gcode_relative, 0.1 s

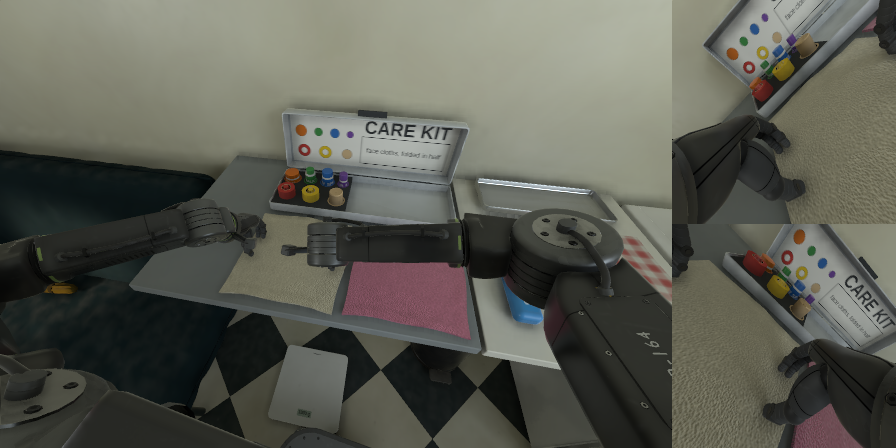R 487 129 15, 4 0 -100, 100 7 4, 44, tips 13 11 105, 20 67 106, 5 67 105, -8 34 56, -18 33 50. L 472 329 15, 4 0 -100, -100 -6 -4, 44, tips 13 -11 105, 20 -67 105, 5 -67 105, -8 -34 56, -17 -33 50. Base. Head 16 46. Camera 131 25 512, 67 19 -72, 28 -96 0

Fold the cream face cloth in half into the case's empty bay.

T1 G91 G1 X0.0 Y0.0 Z0.0 A0.0 B0.0 C0.0 S44.0
T2 G91 G1 X-1.1 Y-0.1 Z-0.8 A0.0 B0.0 C0.0 S44.0
